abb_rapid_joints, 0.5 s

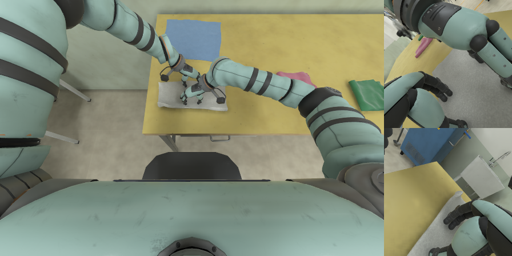R joints 57 38 -61 103 93 -65 -6, 418 -1 817, 0 2 -100, 1 100 2, 44, tips 13 11 104, 18 68 105, 4 68 106. L joints 112 23 -139 77 24 32 59, 508 -1 818, -1 -2 -100, 1 100 -2, 45, tips 13 -11 104, 18 -68 106, 3 -68 105. Torso joints 228. Base. Head 0 63. Camera 127 -1 1323, 32 0 -95, 0 -100 0
T_ROB_R: MoveAbsJ [57.5,38.2,-60.9,102.9,93.2,-65.3,-6.4], vmax, fine, tool0;
T_ROB_R: g_MoveTo 44.2;
T_ROB_R: Set_thumb [12.7,10.9,104.4];
T_ROB_R: Set_index [17.9,67.6,105.0];
T_ROB_R: Set_middle [3.5,67.8,105.5];
T_ROB_L: MoveAbsJ [111.6,22.8,-139.2,77.5,23.8,31.8,59.4], vmax, fine, tool0;
T_ROB_L: g_MoveTo 44.8;
T_ROB_L: Set_thumb [13.1,-10.5,104.3];
T_ROB_L: Set_index [17.8,-68.1,105.6];
T_ROB_L: Set_middle [3.1,-67.8,105.2];
Set_torso [228.2];
Set_base [0.0,0.0,0.0];
Set_head [-0.1,63.0];

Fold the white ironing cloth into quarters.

T_ROB_R: MoveAbsJ [56.9,37.8,-61.1,102.0,92.7,-64.8,-7.3], vmax, fine, tool0;
T_ROB_R: Set_thumb [12.8,10.6,104.4];
T_ROB_R: Set_index [17.9,67.3,105.0];
T_ROB_R: Set_middle [3.5,67.3,105.5];
T_ROB_L: MoveAbsJ [110.5,22.3,-139.2,76.4,23.7,31.9,59.1], vmax, fine, tool0;
T_ROB_L: Set_thumb [13.2,-10.3,104.3];
T_ROB_L: Set_index [17.8,-68.4,105.5];
T_ROB_L: Set_middle [3.2,-67.4,105.2];
Set_head [-0.1,62.9];
